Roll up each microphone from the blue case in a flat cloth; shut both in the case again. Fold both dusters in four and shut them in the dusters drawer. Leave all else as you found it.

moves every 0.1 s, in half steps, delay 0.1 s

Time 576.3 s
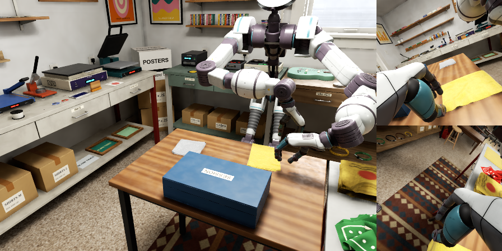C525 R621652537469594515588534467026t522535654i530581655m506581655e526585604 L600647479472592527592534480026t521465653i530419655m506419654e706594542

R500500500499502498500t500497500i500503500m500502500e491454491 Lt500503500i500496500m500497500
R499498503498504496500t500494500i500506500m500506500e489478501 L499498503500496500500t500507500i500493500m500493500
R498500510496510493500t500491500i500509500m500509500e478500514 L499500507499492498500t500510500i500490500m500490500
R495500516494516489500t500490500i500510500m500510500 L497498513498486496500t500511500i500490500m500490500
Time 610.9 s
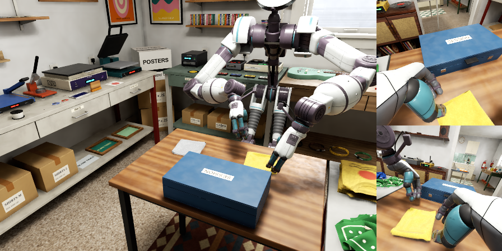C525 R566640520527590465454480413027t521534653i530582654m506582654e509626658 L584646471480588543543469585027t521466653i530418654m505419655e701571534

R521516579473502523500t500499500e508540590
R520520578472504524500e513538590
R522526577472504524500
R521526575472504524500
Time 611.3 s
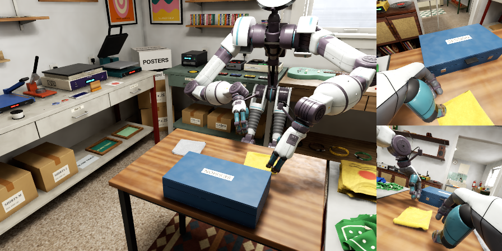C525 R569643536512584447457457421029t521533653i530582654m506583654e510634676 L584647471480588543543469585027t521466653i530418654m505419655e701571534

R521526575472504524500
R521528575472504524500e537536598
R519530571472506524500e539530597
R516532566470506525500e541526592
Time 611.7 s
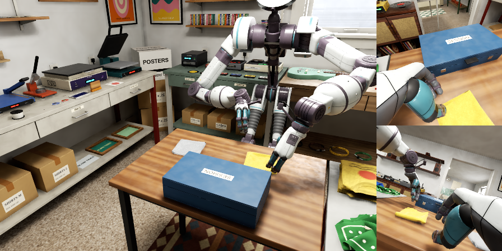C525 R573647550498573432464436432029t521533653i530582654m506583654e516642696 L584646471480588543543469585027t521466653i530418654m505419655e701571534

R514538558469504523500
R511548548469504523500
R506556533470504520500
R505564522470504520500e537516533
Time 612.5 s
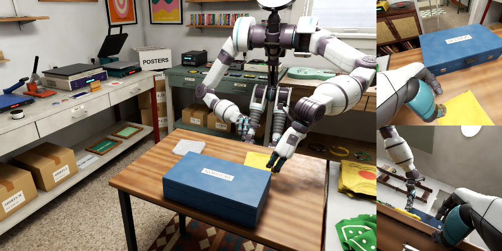C525 R574665563478534409484406469029t521533653i530582654m506583654e529650717 L584647471480588543543469585027t521466653i530418654m505419655e701572534

R496574502468502517500
R496572502468502517500
R498564501472502516500
R498556501476502515500
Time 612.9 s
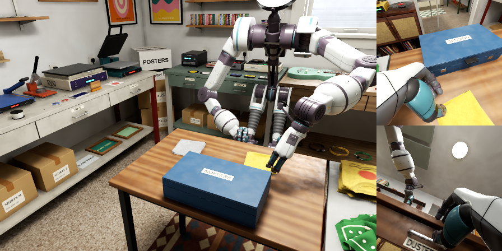C525 R574678563475509404495400492029t521533653i530582654m506583654e534653709 L584646471480588543543469585027t521466653i530418654m505419655e701571534

R497540499482502509500
R497526499489500506500
R497512499
hold
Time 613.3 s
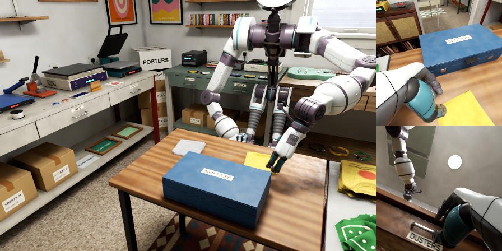C525 R574685563474497403501400503029t521533653i530582654m506583654e539656701 L584646471480588543543469585027t521466653i530418654m505419655e701571534

R500502500500502500500
R500500500
hold
R499500498t500503500i500497500m500497500
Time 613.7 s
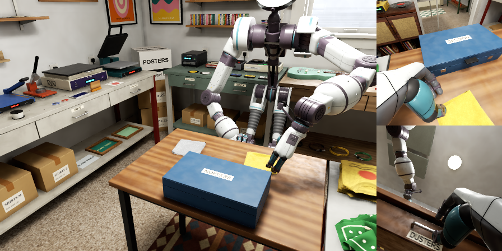C525 R574685564474496404501400503029t521533653i530582654m506583654e539656700 L584646471480588543543469585027t521466653i530418654m505419655e701571534

R499500494496502502500i500498500m500499500
R499500485493506504500t501510498i500494499m500497499
R500500473488508506500t500501500i500499500m500498500
R499500467486510507500t500503499i500497499
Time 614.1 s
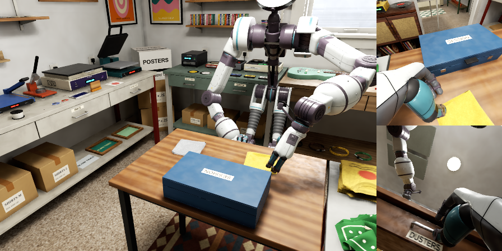C525 R573685562471493404503400506019t522540652i530578654m506580654e541657698 L584646471480588543543469585027t521466653i530418654m505419655e701571534

R497500463484512508500t501509498i500493498m500496499
R500502469485510506500t500498500i500501500m500499500
R500500478488508504500t499495502m500501501
R498500488t499493502i500505502m500502501
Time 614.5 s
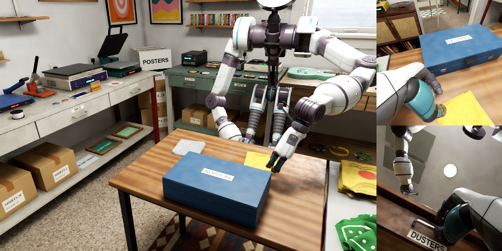C525 R573685555466481408509402517015t522541652i530576653m506578654e548659687 L584647471480588543543469585027t521466653i530418654m505419655e701571534

R498500496i500502501
hold
hold
hold
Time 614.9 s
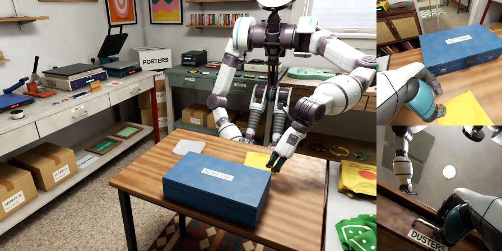C525 R573684555465480409509402518022t521537653i530579655m506579655e550659685 L584646471480588543543469585027t521466653i530418654m505419655e701571534

hold
R499500498
hold
R497500495
R496500493
R495500491
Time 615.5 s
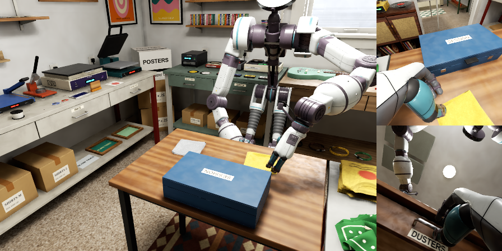C525 R572685554465480409509402518022t521537653i530579655m506579655e550659685 L584646471480588543543469585027t521466653i530418654m505419655e701571534

R495500491
R495498491
R494498489
R494500489
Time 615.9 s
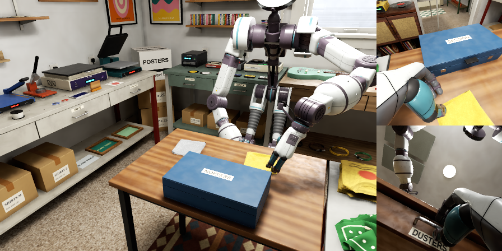C525 R572684552465480409509402518022t521537653i530579655m506579655e550659683 L584646471480588543543469585027t521466653i530418654m505419655e701571534

R494500489
R495500491
R496500493498500501500
R498500496
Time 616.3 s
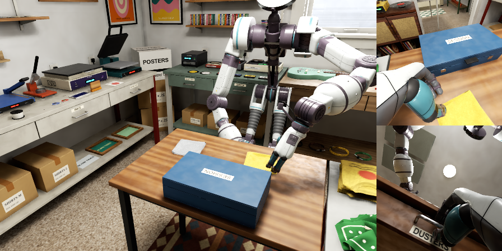C525 R570684550465480409509402518022t521537653i530579655m506579655e550659681 L584646471480588543543469585027t521466653i530418654m505419655e701571534

R499500498
R499500498
hold
hold
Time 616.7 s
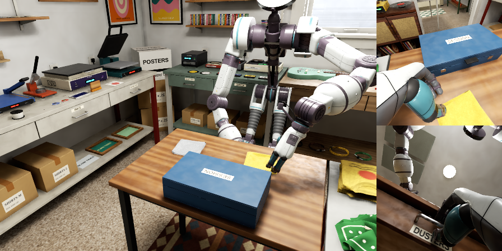C525 R570684550465479409510402519022t521537653i530579655m506579655e550659680 L584646471480588543543469585027t521466653i530418654m505419655e701571534

hold
Rt500504500i500496500m500496500
R500498500t500505500i500495500m500495500
Rt500505500i500495500m500494500
Rt500504500i500494500m500494500
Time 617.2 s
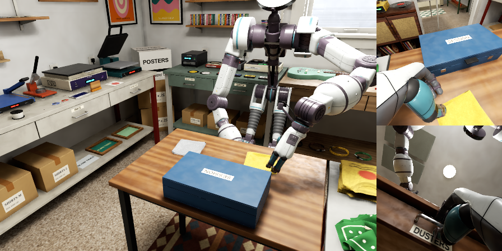C525 R570684549465479409510402519014t521541653i530575655m506575655e550659680 L584646471480588543543469585027t521466653i530418654m505419655e701571534

Rt500504500i500494500m500494500
Rt500504500i500494500m500494500
Rt500499500i500494500m500494500
Rt501506498i500496498m500498499
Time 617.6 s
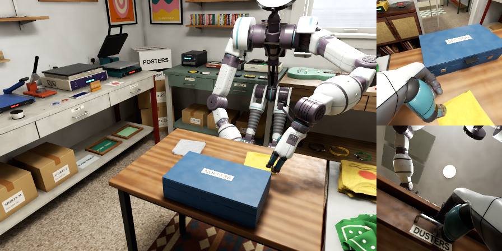C525 R570684549465479409510402519004t521544654i530569655m506568655e550659680 L584647471480588543543469585027t521466653i530418654m505419655e701571534

Rt502519494i499489495m500496497
Rt503530488i499483492m501493495
Rt503531487i499482491m501492495
R501498502i499481491m501493496
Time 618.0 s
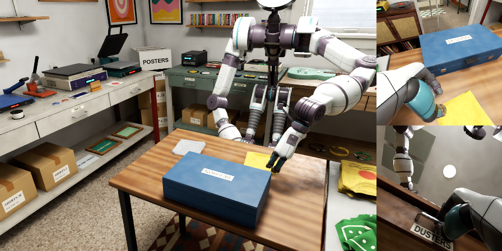C525 R570684549465479409510402519000t522552651i530564653m506562652e550659680 L584647471480588543543469585027t521466653i530418654m505419655e701571534

R501496502m500495498
R500496500
R500496500t501494503i504505502m499504504
Rt502503500i504499500m500503502
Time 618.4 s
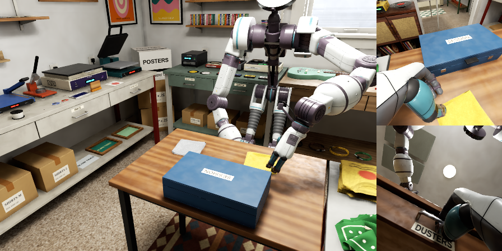C525 R570684549465479409510402519000t520552651i526564653m506561651e550659680 L584647471480588543543469585027t521466653i530418654m505419655e701571534

Rt504516494i503490496m500499499
Rt505528487i500482491m501493495
hold
Rt505527488i500484492
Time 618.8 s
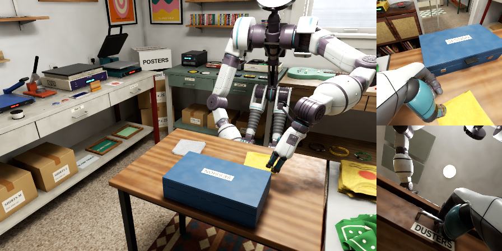C525 R570684549465479409510402519000t520552651i528564653m506561652e550659680 L584647471480588543543469585027t521466653i530418654m505419655e701571534

Rt505526488
R501498502i501483493m500494498
Ri499484493
hold
hold
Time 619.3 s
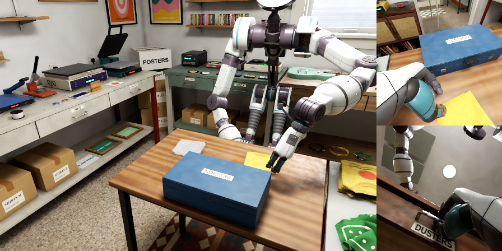C525 R570684549465479409510402519000t521553651i531563653m506560652e550659680 L584647471480588543543469585027t521466653i530418654m505419655e701571534

Ri498484492
hold
R502498504t505527488
R504498507
R506498512
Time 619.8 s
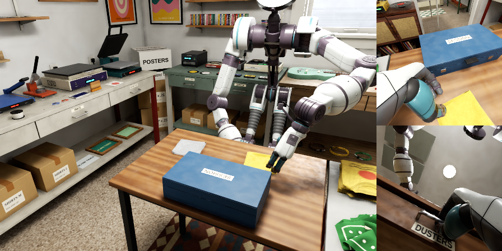C525 R570684549465479409510402519000t520552651i527564653m506561652e550659680 L584647471480588543543469585027t521466653i530418654m505419655e701571534

R510498520
R515498528
R517498534
R518498536
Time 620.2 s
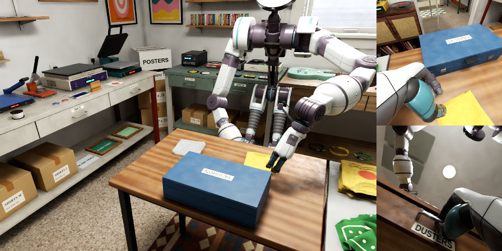C525 R572684552465479409510402519000t519552651i527564653m506560652e550659683 L584647471480588543543469585027t521466653i530418654m505419655e701571534

R517498534
R517500534
R517500534
R518498536
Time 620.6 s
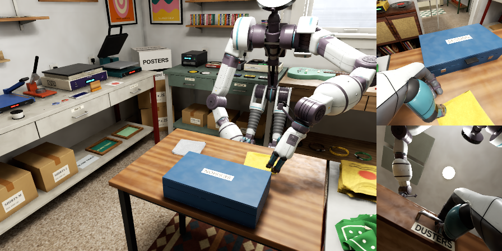C525 R575684558465479409510402519000t519552651i527564653m506560652e549660688 L584647471480588543543469585027t521466653i530418654m505419655e701571534

R518498536
R518498536
R517498534
R517498534
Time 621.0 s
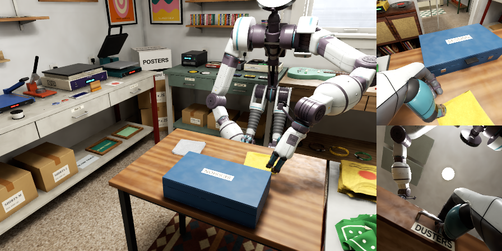C525 R578684565465479409510402519000t520552651i527564653m506560652e549660693 L584647471480588543543469585027t521466653i530418654m505419655e701571534

R518498536
R517500536
R517498536
R517498534
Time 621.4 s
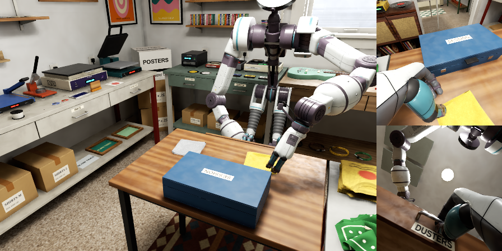C525 R582684571465479409510402519000t520552651i527564653m506560652e549660697 L584647471480588543543469585027t521466653i530418654m505419655e701571534

R518500536
R517500534
R518498536
R518498536
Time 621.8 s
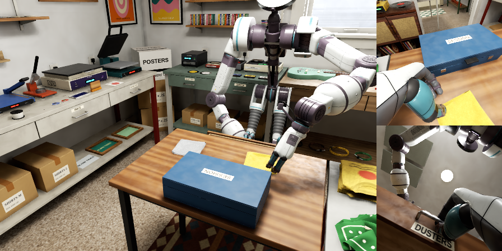C525 R585684577464479409510402519000t520552651i527564653m506560652e549660702 L584647471480588543543469585027t521466653i530418654m505419655e701571534

R518500536
R517498534
R517498534
R517500536
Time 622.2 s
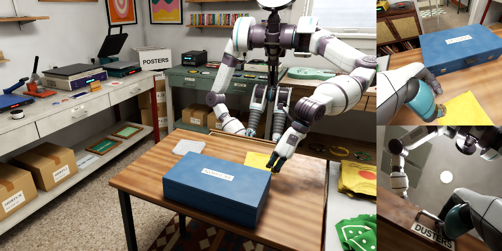C525 R588684584465479409510402519000t520552651i527564653m506560652e549660706 L584647471480588543543469585027t521466653i530418654m505419655e701571534

R518500536
R517498534
R516498530
R512498523
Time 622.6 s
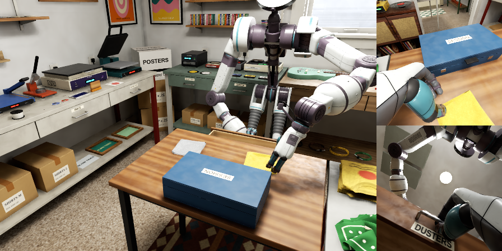C525 R591684590464479409510402519000t520552651i527564653m506560652e550660710 L584647471480588543543469585027t521466653i530418654m505419655e701571534

R508500516
hold
hold
hold
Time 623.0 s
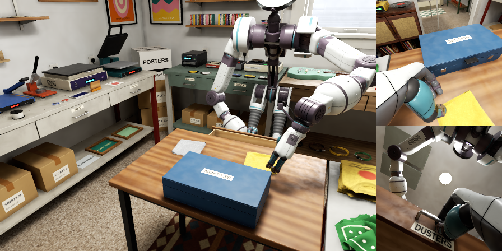C525 R593684593464479409510402519000t520552651i527564653m506560652e550660712 L584647471480588543543469585027t521466653i530418654m505419655e701571534

R502498504
hold
R503498505
R504498507
R506500511
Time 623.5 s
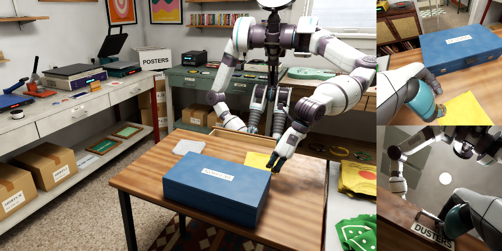C525 R593684593464479409510402519000t520552651i527564653m506560652e550660712 L584647471480588543543469585027t521466653i530418654m505419655e701571534

R506498512
R507498514
R507498514
R507498514
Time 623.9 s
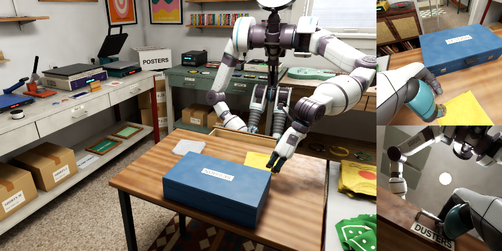C525 R594684595465479409510402519000t520552651i527564653m506560652e550660713 L584647471480588543543469585027t521466653i530418654m505419655e701571534

R507498514
R507500514
R507500514
R506498515
